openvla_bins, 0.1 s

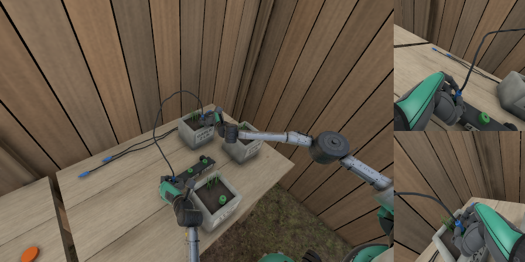R 18 -59 864, -80 4 59, 45 -61 65, 1, tips 22 36 105, 18 59 109, 6 45 62, -10 43 56, -22 42 51. L -92 196 737, 15 -19 97, 98 19 -11, 0, tips 19 -38 104, 19 -59 108, 6 -45 62, -10 -43 56, -22 -42 50. Base. Camera 722, 5 -71 -70

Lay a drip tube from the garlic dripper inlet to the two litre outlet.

128 127 127 129 126 129 7 128 128 128 128 128 128 128 128 128 128 128 128 128 128 128 128 128 128 128 128 128 1 128 128 128 128 128 128 128 128 128 128 128 128 128 128 128 128 128 128
